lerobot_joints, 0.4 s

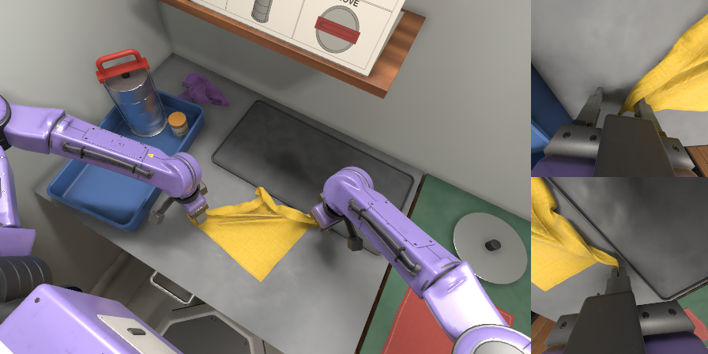R joints 112 22 53 91 -47 -74 16, 523 -96 54, 0 0 -100, 87 -49 0, 2. L joints 107 60 54 129 -74 -81 75, 379 213 14, 0 1 -100, -28 -96 -1, 57. Torso joints 684. Base. Camera 219 -79 798, 40 22 -89, 55 -84 4
{"right_j1.pos": 111.9, "right_j2.pos": 22.1, "right_j3.pos": 52.5, "right_j4.pos": 91.1, "right_j5.pos": -47.4, "right_j6.pos": -73.7, "right_j7.pos": 16.4, "right_grip.pos": 2, "left_j1.pos": 106.5, "left_j2.pos": 60.0, "left_j3.pos": 54.0, "left_j4.pos": 128.7, "left_j5.pos": -74.2, "left_j6.pos": -81.4, "left_j7.pos": 74.5, "left_grip.pos": 61, "t1.pos": 684.4, "forward.pos": 0.0, "left.pos": 0.0, "turn_left.pos": 0.0}

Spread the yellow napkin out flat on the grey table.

{"right_j1.pos": 111.9, "right_j2.pos": 22.0, "right_j3.pos": 52.5, "right_j4.pos": 91.0, "right_j5.pos": -47.4, "right_j6.pos": -73.7, "right_j7.pos": 16.5, "right_grip.pos": 0, "left_j1.pos": 107.0, "left_j2.pos": 62.6, "left_j3.pos": 53.1, "left_j4.pos": 129.4, "left_j5.pos": -74.8, "left_j6.pos": -81.7, "left_j7.pos": 73.0, "left_grip.pos": 54, "t1.pos": 684.4, "forward.pos": 0.0, "left.pos": 0.0, "turn_left.pos": 0.0}
